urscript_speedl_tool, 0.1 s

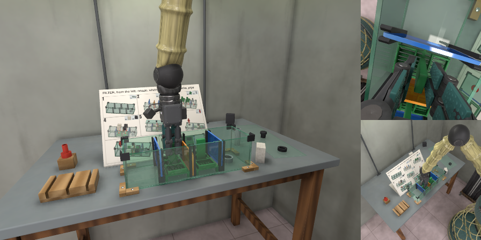R -36 251 577, 0 100 0, -28 0 96, 26. Base. Camera 341, -1 27 96, 100 3 0

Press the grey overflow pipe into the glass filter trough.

speedl(in_tool([0.000, -0.004, -0.147, 0.00, 0.00, 0.00]), a=5)
rq_move(117)
set_base([0.000, 0.000, 0.00])
